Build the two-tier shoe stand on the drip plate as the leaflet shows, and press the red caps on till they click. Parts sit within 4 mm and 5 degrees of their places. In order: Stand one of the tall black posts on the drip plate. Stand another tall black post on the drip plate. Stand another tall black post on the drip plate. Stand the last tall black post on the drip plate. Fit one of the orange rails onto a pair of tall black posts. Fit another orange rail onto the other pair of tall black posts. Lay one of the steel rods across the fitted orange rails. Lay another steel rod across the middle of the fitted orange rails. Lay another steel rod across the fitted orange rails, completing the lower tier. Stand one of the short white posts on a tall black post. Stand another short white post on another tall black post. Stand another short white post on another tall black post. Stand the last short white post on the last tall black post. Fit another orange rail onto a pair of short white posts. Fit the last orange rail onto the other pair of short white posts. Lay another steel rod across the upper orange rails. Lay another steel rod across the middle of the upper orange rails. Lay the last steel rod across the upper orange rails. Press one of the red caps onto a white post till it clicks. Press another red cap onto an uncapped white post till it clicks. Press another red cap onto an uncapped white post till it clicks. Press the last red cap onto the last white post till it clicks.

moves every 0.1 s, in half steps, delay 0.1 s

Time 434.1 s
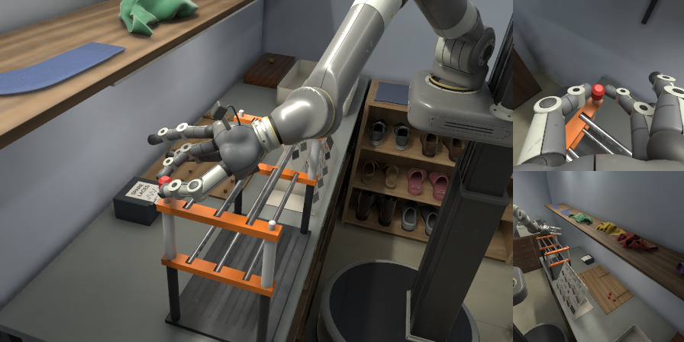C533 R465610406411543482475489596019t500477676i530597675m500519678r470607671e578526482

hold
R501500502
hold
R503506501499500498500
R503510501
R500514500499502498500
R500518500
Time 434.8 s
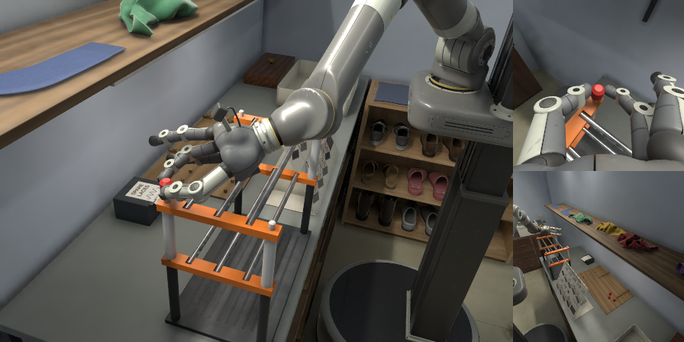C533 R465612406412544482475490596019t500477676i530597675m500519678r470607671e577526482

R502522499500500500500
R501524502
R501514502
R500504500
Rt500505498m500492497
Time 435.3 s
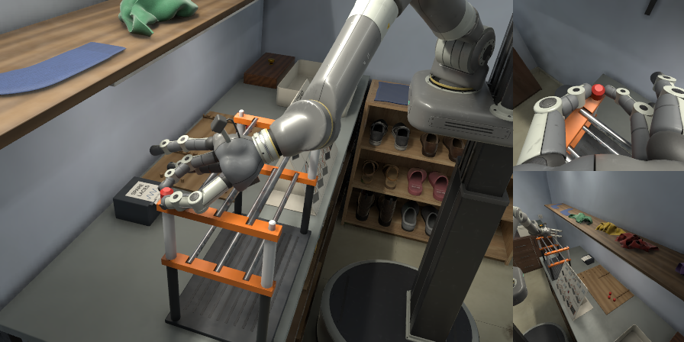C533 R465616406412544482476490597019t500477675i530597675m500519678r470607671e577529481

Rt500507498i500499500m500490497
Rt500510496i500501499m500485494r500503498
R501504502t500521492i500505498m500469486r500504497
R501506502t500532483i500505498m500453471
R500514500t500538478i500501500m500446462r500502499
R500520500i500497501r500501499
R500526500i500496502m500446462r500501499
